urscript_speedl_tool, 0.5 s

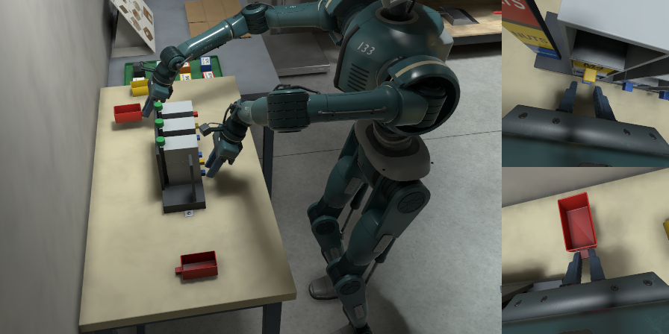R -341 946 1328, -49 86 -12, -22 1 97, 15. L -114 942 1043, -47 88 -8, -17 0 99, 31. Base. Camera 1875, 0 67 74, 100 0 0

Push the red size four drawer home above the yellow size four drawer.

speedl(in_tool([0.079, -0.060, -0.225, -0.02, 0.06, 0.01]), a=5) # right
rq_move(239) # right
speedl(in_tool([0.052, -0.013, -0.202, 0.41, -0.10, -0.78]), a=5) # left
rq_move(91) # left
set_base([0.000, 0.000, 0.000])
